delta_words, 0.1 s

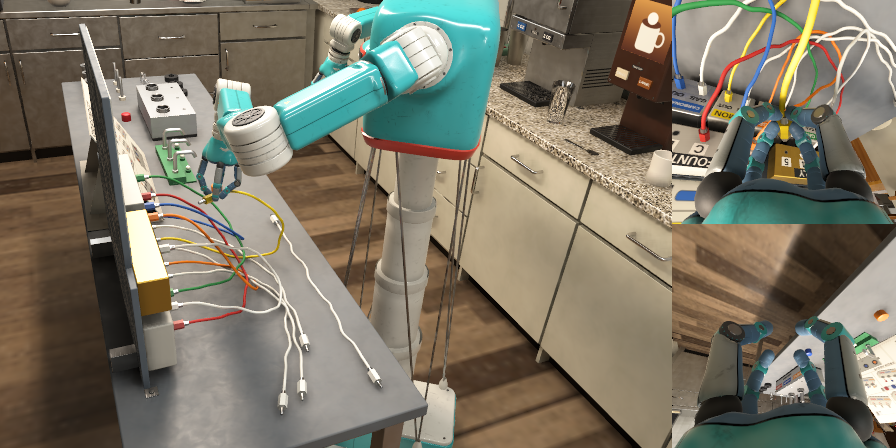R 14 637 1752, -19 97 14, -97 -17 -15, 38, tips 0 -25 123, 26 0 123, 0 26 123, -26 0 123. L -219 664 1181, -15 97 -18, 99 16 3, 13, tips 0 11 122, 10 0 122, 0 -15 123, -17 0 123. Base. Camera 881, 3 52 85, 100 -6 0

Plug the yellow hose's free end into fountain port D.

R right 0 close 1t500500500i500500500m500500500r500500500 L left 39 up 4 away 35 cw 8 close 13t500482489i477500484m500529481r528500482 B500500500
